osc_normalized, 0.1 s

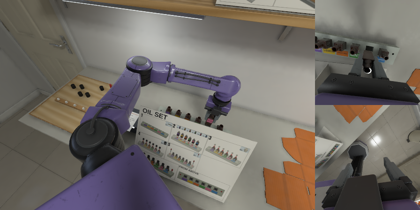R 311 -281 1241, 0 0 -100, 0 -100 0, 94. L 534 206 986, -1 1 -100, 47 -88 -1, 29. Base. Head 53 50. Camera 97 60 1537, 39 52 -77, 80 -60 0

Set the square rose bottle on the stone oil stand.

[0.000, 0.000, 0.000, 0.000, 0.000, 0.000, -1.00, 0.002, -0.001, -0.035, 0.000, 0.000, 0.000, 0.57, 0.000, 0.000, 0.000, 0.000, 0.000]
